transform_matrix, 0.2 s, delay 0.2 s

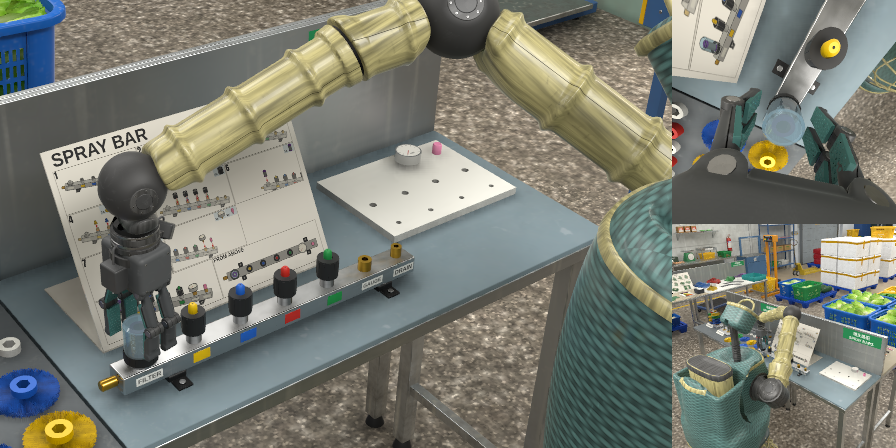R 654 368 94, 1 0 -100, -100 -6 -1, 66. Base. Camera -344 1092 1050, 56 -63 -54, -72 -69 4
matrix: 0.057 -0.998 0.010 0.654 -0.998 -0.057 0.001 0.368 0.000 -0.010 -1.000 0.094; gripper: 0.066
base: 0.000 0.000 0.000

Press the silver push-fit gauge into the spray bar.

matrix: 0.054 -0.998 0.010 0.653 -0.999 -0.054 0.000 0.369 0.000 -0.010 -1.000 0.119
